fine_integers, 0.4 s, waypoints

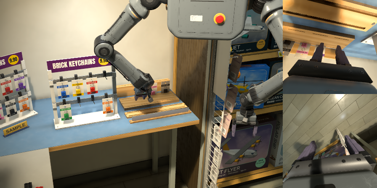R 50 -239 27, 0 0 -100, 0 100 0, 94. L 314 358 73, 55 29 -79, -47 88 0, 41. Base. Camera -1506 30 992, 89 16 -44, 17 -99 -1
4959,-23943,2678,-28,-31397,8,9400,31380,35800,7295,-5978,24137,2136,4053,0,0,0

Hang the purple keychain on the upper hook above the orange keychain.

4946,-23994,2682,-29,-31392,9,9400,41491,36339,4423,-6033,24321,2044,4109,-9,1,-1
